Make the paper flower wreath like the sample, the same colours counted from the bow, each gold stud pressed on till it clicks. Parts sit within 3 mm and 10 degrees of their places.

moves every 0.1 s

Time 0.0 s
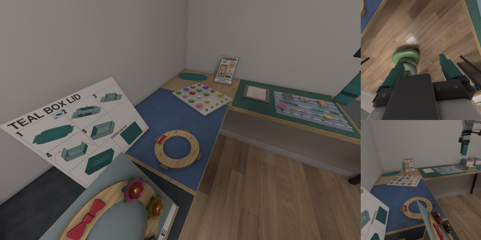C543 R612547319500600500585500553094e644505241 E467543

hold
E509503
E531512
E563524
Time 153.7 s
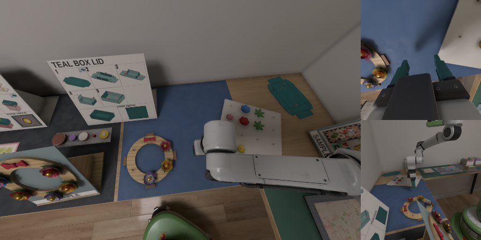C566 R528637271500600500600500505067e604554237 E529566

R550499523500502500500
R550499523
R550500523
R550500523500502499500
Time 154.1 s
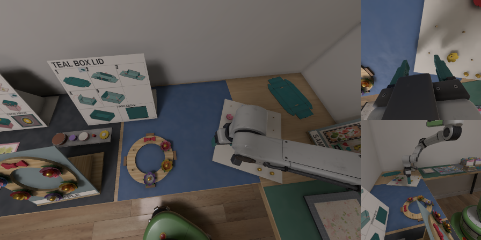C566 R550637281499600500600501503067e611547229 E529566

R550499523e508486490
R550500523500502500500e506486493
R550500523
R550500523500502500500
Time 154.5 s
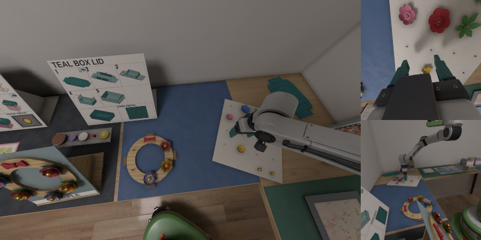C566 R571637291500600500600500501067e614542225 E529566

R550500523
R547501522
R543502520501502500500e498500505
R536504516
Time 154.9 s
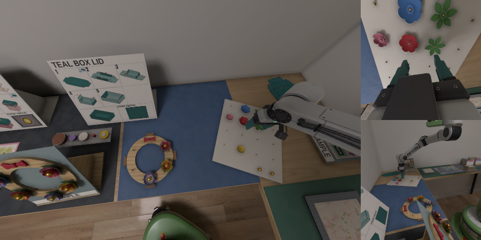C566 R592637300499600500600501498067e614541225 E529566

R528506512500502499500
R517507508
R509508505
R504506502
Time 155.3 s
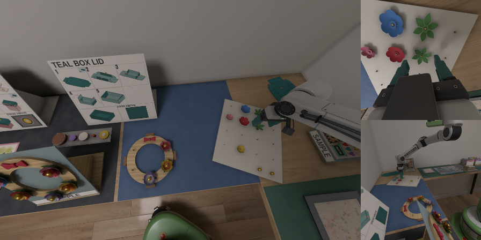C566 R600640303500600500600500496067e612544227 E529566

R501504500
hold
hold
hold
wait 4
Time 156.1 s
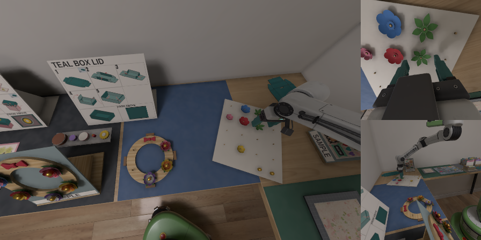C566 R601642303500600500600500496067e612544227 E529566

R500507500
R500514501
R500513500
R500507500
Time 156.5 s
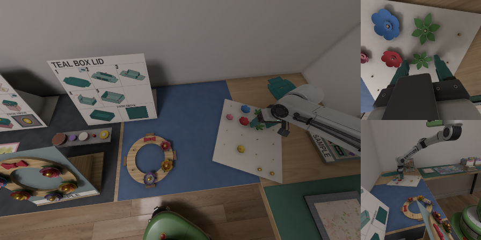C566 R601646304500600500600500496067e611547228 E529566

hold
hold
R500500500500500500497
R500500500500500500496
hold
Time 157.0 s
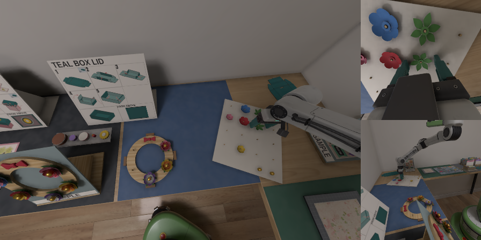C566 R601647304500600500600500496067e611548228 E529566

hold
hold
R500499500500500500497
hold
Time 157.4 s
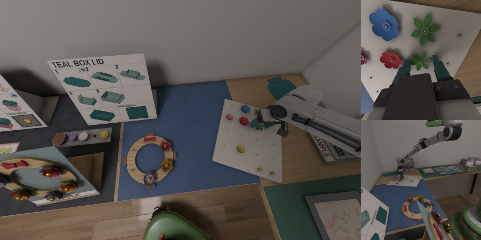C566 R601646304500600500600500496060e611548228 E529566

R500499500500500500497
hold
hold
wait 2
R500497499
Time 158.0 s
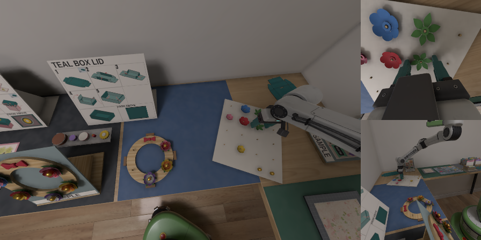C566 R601646304500600500600500496058e611548228 E529566

R500492499e502492499
R499485499e503488499
R495479499e504485498
R483476495500499500500e505483496
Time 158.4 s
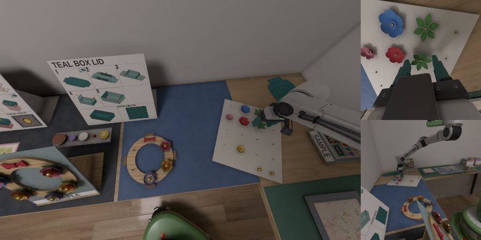C566 R599639303500600500600500496058e612544227 E529566

R471476490
R459482485500499500500
R451488483500499500500
R447494482500498501500e499496503
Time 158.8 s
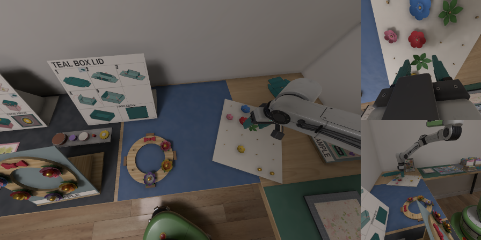C566 R581633297500600500600500498058e614539226 E529566

R447497482
R448500482500499500500
R447500482500499500500
R447500481500498500500
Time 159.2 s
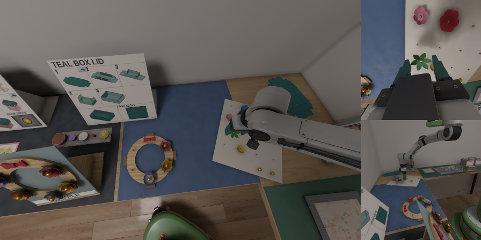C566 R558632290500600501600500500058e612540229 E529566

R447500481e488509518
R447500482e485508522
R447500482499499501500
R447500482499498501500
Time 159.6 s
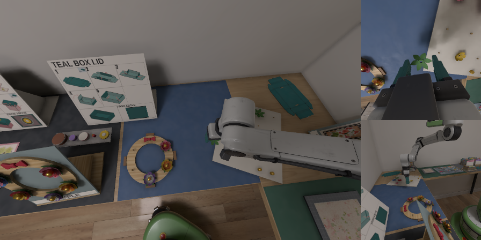C566 R536632282500600500600500502058e606545238 E529566

R447499482500498500500
R447500481
R448500482500499500500e470516527
R448500482e466514528
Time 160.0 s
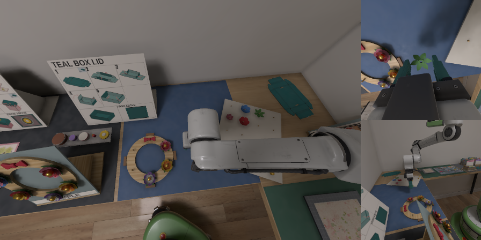C566 R513632275500600500600500504058e595552249 E529566

R447500481500498501500
R447500482
R447500482500498500500
R447500482e452513524
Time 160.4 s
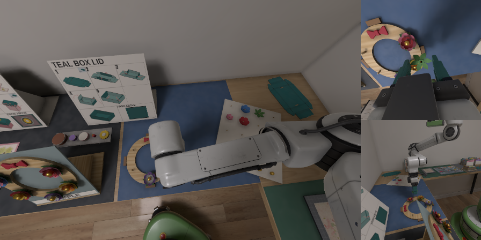C566 R490633267500600500600500507058e578559260 E529566

R447499482500499500500e451512521
R448499482500499500500e449512517
R448500482500498501500e448511514
R450500483
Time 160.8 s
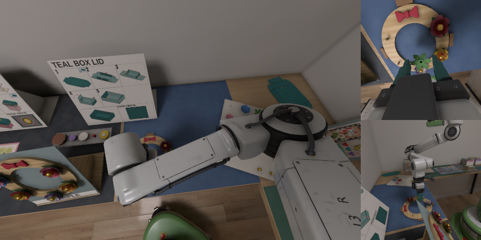C566 R468632260500600500600500509058e556564269 E529566

R453500484
R461499486500499500500
R470499489500498500500
R479500492
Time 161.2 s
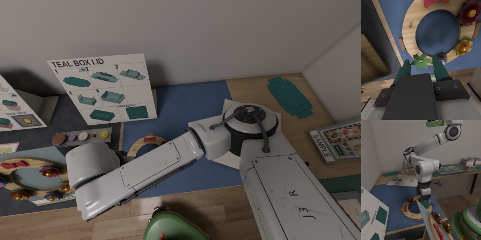C566 R453632255500600500599500510058e538567271 E529566

R486500495
R493500498e492498501
R497501499
hold
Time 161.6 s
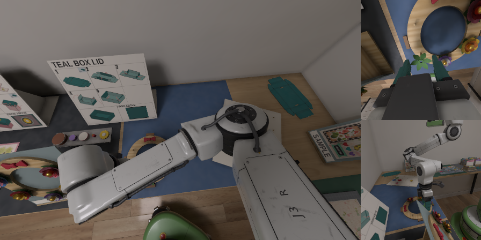C566 R450633254500600500599500510058e534567271 E529566

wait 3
R500500500
hold
hold
R500505500
R500510500
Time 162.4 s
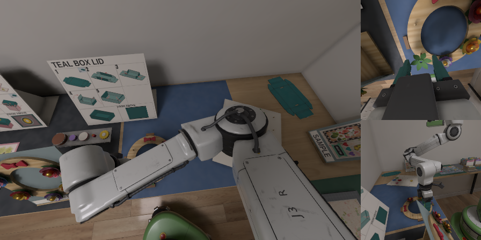C566 R450634254500600500599500510058e534568271 E529566

R501513500
R501513500
R500511500
R500508500
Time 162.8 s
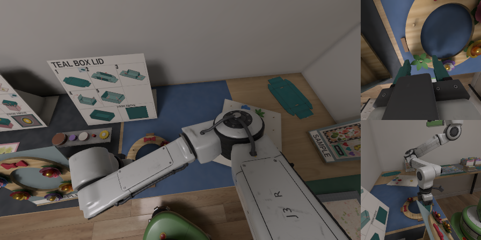C566 R450639254500600500599500510058e534571270 E529566

R500505500
R500504500
R500503500
R500504500
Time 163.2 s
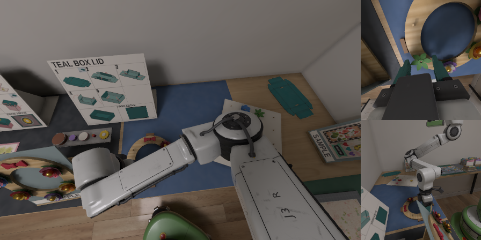C566 R450641254500600500599500510058e534572269 E529566

R500507500
R500511499e498502499
R500510500
R500506500
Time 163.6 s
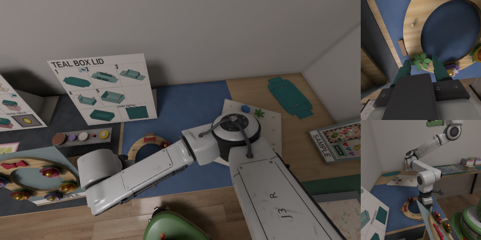C566 R450645254500600500599500510058e533573269 E529566

R500503500
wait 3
R500499500500500500509
hold
hold
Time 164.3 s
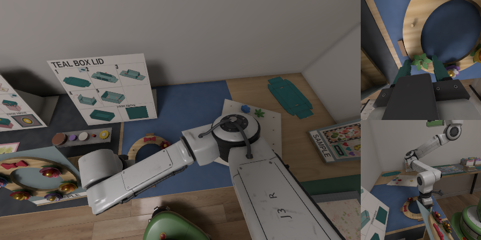C566 R450645254500600500599500510058e533573268 E529566

hold
hold
hold
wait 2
R500493500500500500497
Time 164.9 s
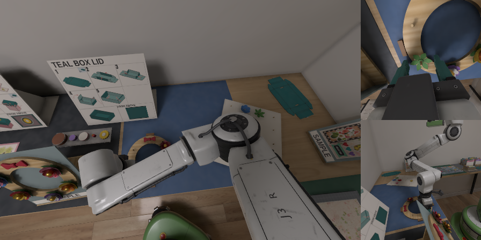C566 R450645254500600500599500510067e533573268 E529566

R502485500
R511481504500499500500
R522483509500499500496
R535487516e536485503
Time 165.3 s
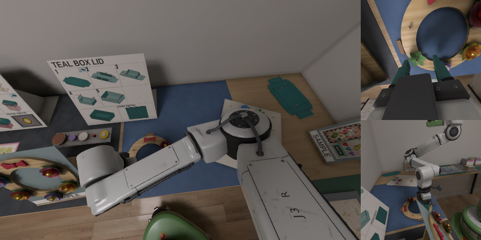C566 R454639256500600500599500511062e539570270 E529566

R544492519500499500497
R550496521
R551499521500499499497
R552500522e549485489
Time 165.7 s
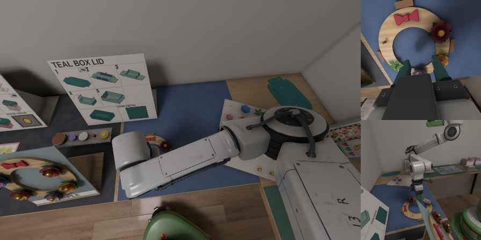C566 R475637265500600500599500513056e560565267 E529566

R552499522500499500497e548483486
R552499523e546482484
R552500522e544483481
R552500522e539483480
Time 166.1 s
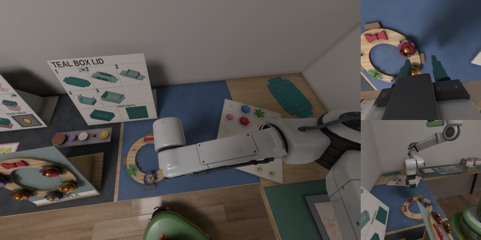C566 R497636274499600500599501513053e580557260 E529566

R552499522500499499500
R551500522
R551500522500499500503
R552500523e527481480
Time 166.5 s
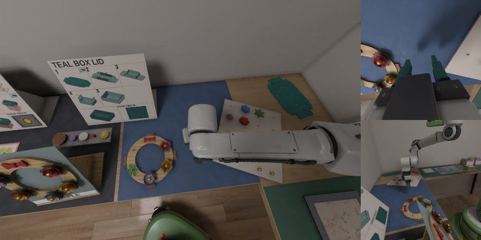C566 R519637283500600500599500515053e594551250 E529566

R552499523e523483481
R552499522500499500500e520484482
R552499522500499500503
R552500522500499499497
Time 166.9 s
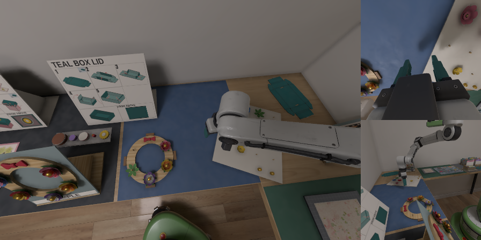C566 R542636292500600500599500516056e603544242 E529566

R552500522
R551500522e510491488
R551500522500499500500e507491492
R549501522e504495495
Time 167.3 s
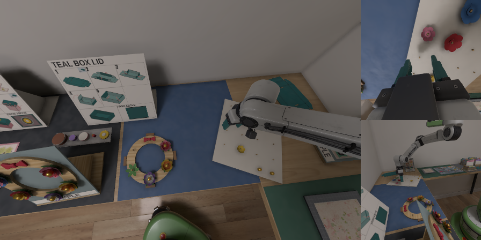C566 R564637301500600500599500517053e607540237 E529566

R545502520e503500495
R537504516e501501498
R529505512500499500503
R519506508
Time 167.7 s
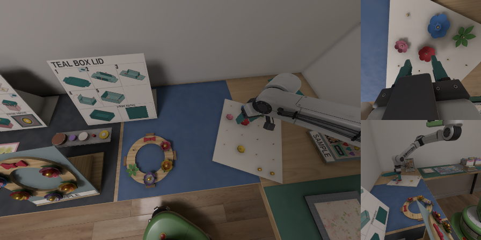C566 R580638308500600500598500518053e608540237 E529566

R510507505
R504506502
R501504500501500499497
hold
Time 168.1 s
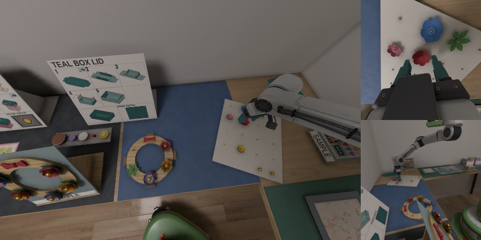C566 R583641309500600500598500518056e607542237 E529566

R499501500500500500500
R500500500
hold
hold
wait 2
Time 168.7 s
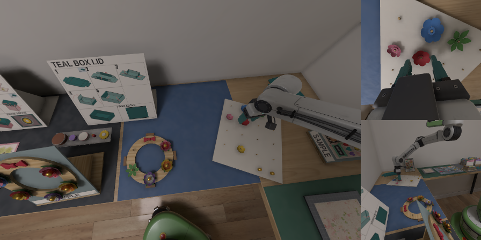C566 R583641309500600500598500518053e607543237 E529566

R500506500
R501512501500500500503
R500512501
R501506501
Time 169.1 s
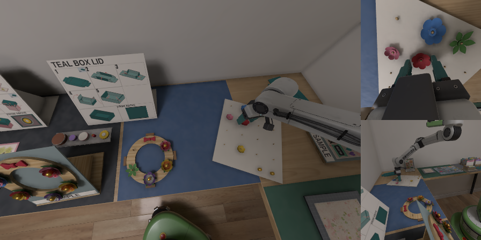C566 R583645310500600500598500518053e606545237 E529566

R500502500
hold
R500500499500500500497
hold
hold
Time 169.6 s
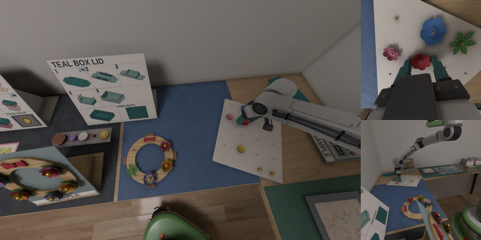C566 R583645310500600500598500518056e606546237 E529566

hold
hold
R500500500500500500497
hold
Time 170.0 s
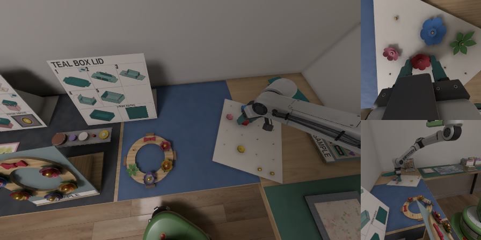C566 R583646310500600500598500518050e606546237 E529566

R499499500500500500497
hold
R500499500500500500497
hold
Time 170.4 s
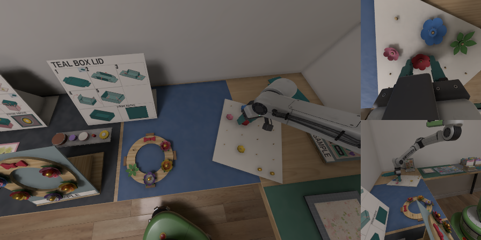C566 R583645310500600500598500518046e606546237 E529566

hold
R500500500
R500500500500500500497
R500500500500500500496
hold
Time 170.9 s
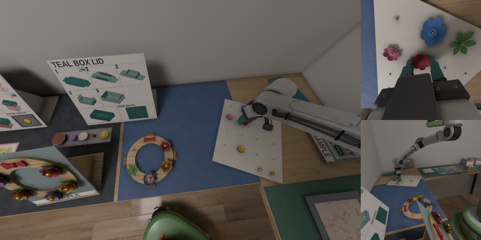C566 R583645310500600500598500518043e606546237 E529566

hold
hold
R500500500500500500497
R500500500500500500496
hold
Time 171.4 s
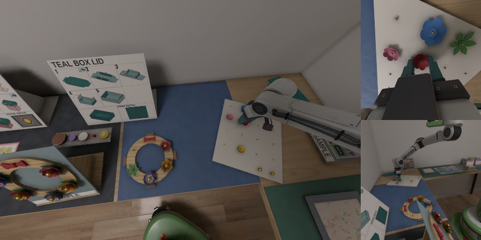C566 R583645310500600500598500518039e606546237 E529566

hold
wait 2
R500496499500500500497
R499492499500500500496
R497485499500501500509e503489498
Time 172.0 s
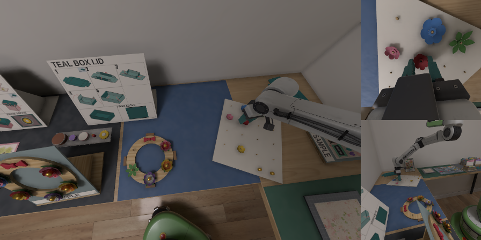C566 R583643309500600500598500518036e606545237 E529566

R493481497500501500497e503484500
R482480492
R468483486
R458488482500501500500
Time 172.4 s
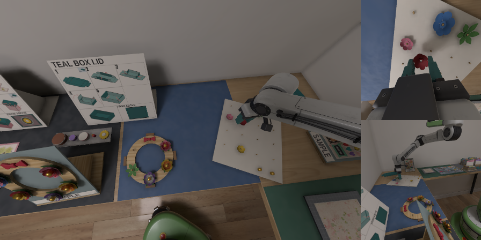C566 R573636305500600500598500517037e608539236 E529566

R452493479e497497505
R450497478
R449498478
R449500478500501500500
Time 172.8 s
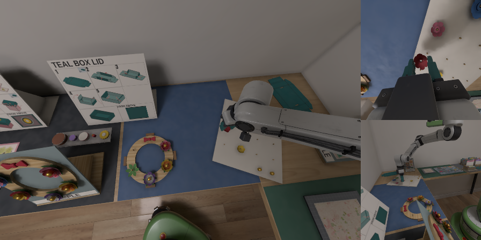C566 R552635297500600500599500516034e606540239 E529566

R450500478e488509514
R450500478e486508516
R450500478500501501500e483510518
R449500478
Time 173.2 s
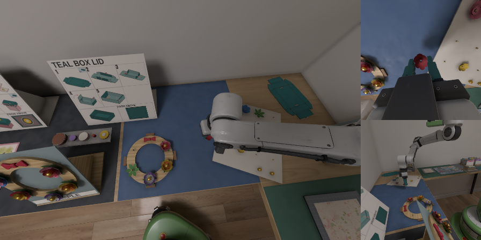C566 R530635287500600500599500515034e600544246 E529566

R450500478500501500500
R449499479
R449500478499501500500e470514523
R450500478
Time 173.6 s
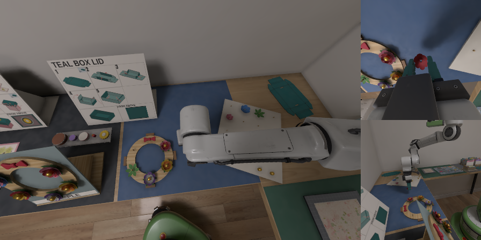C566 R509635279500600500599500513034e589551255 E529566

R450500478
R449500478500501501500
R449499478e459516519
R450499478e455513519
